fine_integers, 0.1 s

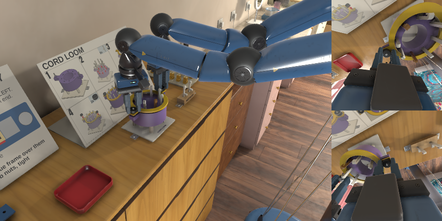R 679 4 1153, 0 0 -100, -52 -85 0, 23. L 734 160 1153, 0 0 -100, -83 -55 0, 24. Camera 464 869 1676, 18 -80 -58, -97 -23 2
67875,443,115312,-30214,8516,8,2349,73411,16044,115281,27647,-14863,30,2385

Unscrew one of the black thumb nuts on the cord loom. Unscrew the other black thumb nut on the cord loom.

67931,356,115262,-31370,1226,22,1429,73364,16053,115332,30311,-7985,-80,1386
